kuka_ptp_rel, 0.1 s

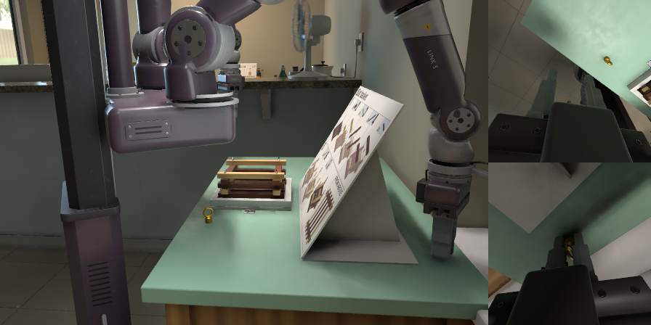R joints 37 49 27 81 0 22 -156, 396 -445 18, 0 -1 -100, 88 48 0, 13. L joints 27 -1 41 116 0 24 -28, 296 306 171, -1 0 -100, -3 -100 0, 36. Torso joints 788. Base. Camera -151 -907 338, 36 90 -25, 92 -38 -2

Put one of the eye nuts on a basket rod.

R: PTP_REL {A1 0.14, A2 -2.26, A3 -0.46, A4 1.20, A5 0.03, A6 1.52, A7 -0.16}
R: GRIP(0.0)
